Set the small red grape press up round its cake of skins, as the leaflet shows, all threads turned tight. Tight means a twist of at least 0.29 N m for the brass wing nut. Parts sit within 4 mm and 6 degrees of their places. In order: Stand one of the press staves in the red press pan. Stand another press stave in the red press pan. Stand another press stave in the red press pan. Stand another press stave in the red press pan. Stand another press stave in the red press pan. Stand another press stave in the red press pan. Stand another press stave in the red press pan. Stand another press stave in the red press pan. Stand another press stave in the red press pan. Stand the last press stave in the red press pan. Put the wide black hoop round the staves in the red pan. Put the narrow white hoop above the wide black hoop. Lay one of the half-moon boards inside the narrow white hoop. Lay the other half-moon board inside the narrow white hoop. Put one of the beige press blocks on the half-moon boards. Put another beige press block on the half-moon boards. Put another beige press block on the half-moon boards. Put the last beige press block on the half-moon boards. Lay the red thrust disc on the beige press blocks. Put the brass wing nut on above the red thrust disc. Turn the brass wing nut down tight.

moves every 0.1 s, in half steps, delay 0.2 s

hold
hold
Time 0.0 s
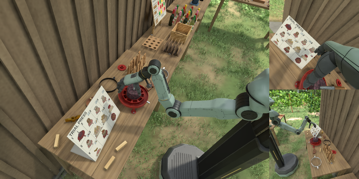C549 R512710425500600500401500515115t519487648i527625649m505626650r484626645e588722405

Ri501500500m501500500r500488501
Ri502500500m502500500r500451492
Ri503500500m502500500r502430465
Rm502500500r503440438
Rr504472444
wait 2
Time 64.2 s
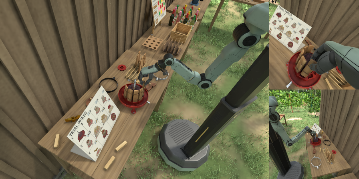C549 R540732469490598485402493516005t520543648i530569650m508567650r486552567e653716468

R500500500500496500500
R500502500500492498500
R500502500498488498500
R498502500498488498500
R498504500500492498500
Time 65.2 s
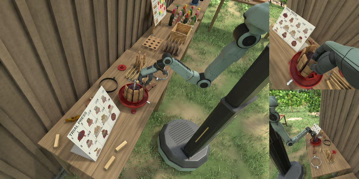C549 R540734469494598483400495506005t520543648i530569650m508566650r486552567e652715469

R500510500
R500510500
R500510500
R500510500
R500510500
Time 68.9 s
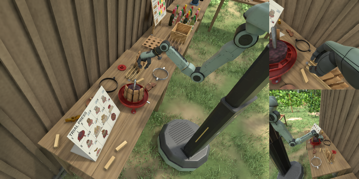C549 R540734521493600494404495528022t520536648i530576650m508577650r486548579e644712481

R499512599508514497500
R499514599508514499500
R500518591506512499500
R499524581506510497500
R498532559506508497500
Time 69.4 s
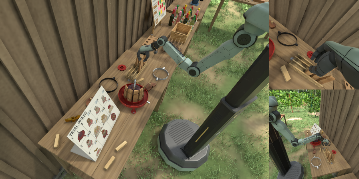C549 R540738551495600500409495541022t520536648i530576650m508577650r486548579e638707493

R500538532504506499500
R500542512
R500542502
R500538498
R500536498
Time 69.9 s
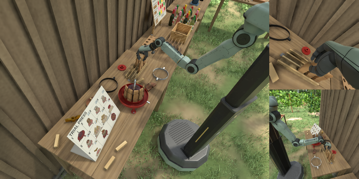C549 R540747560496600502411496545022t520536648i530576650m508577650r486548579e636706496

R500526500
R500510500
hold
hold
hold
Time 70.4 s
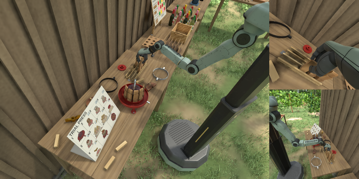C549 R540754560496600502411495545022t520536648i530576650m508577650r486548580e637706495

Rt500499500i500501500
Rt500503500i500497500m500496500
Rt500504500i500496500m500495500
Rm500495500
Rt500503500i500496500m500495500
Rt500503500i500496500m500495500
Rt500503500i500496500m500495500
Rt500503500i500496500m500495499
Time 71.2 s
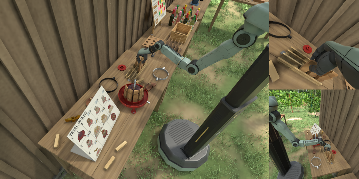C549 R540754560496600502411495545013t520540648i530572650m508571650r486548580e637706495

Rt499499500i500496500m500500499
Ri500495500
Rt500506498i500498499m500497498
Rt502516496i499496498m500492498r500501497
Rt503524492i498493496m499489496r500500496
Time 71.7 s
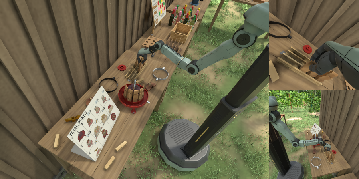C549 R540754560496600502411495545009t519540649i531567650m508568649r486548580e637706495

R500488500i498491496m499489495
R500468500t502522492i498489496m499488495r500500497
R497454496r500500497
R495448491r500500497
R488452473500498500500i498490496r500501497
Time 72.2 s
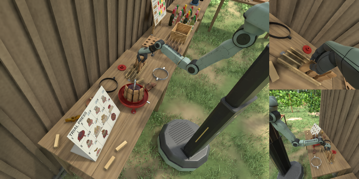C549 R540751560496600502411495545005t520543648i531567649m508566650r486548575e637706495

R477458451500494500500m499489494r500501497
R466466430500492500500
R458472415500490500500r500501497
R455478407500490500500
R455482405498490500500
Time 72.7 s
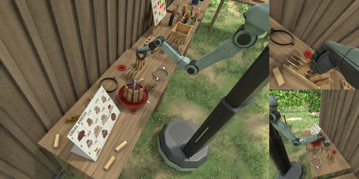C549 R533738547495600503409494541005t520543648i531567650m508566650r486549570e634706491

R455484407498490500500r500502498
R457484407500490500500
R457484405500490500500
R455484405498490500500
R455486405498488500500
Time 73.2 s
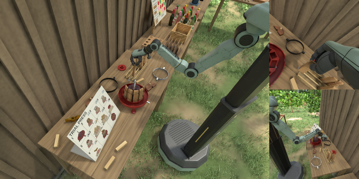C549 R521733521495600502405495532005t520543648i531567650m508566650r486552567e629706483

R457488407500488502500
R459488405500490502500
R460490402498490500500
R467494406498490500500
R474502411498490500500
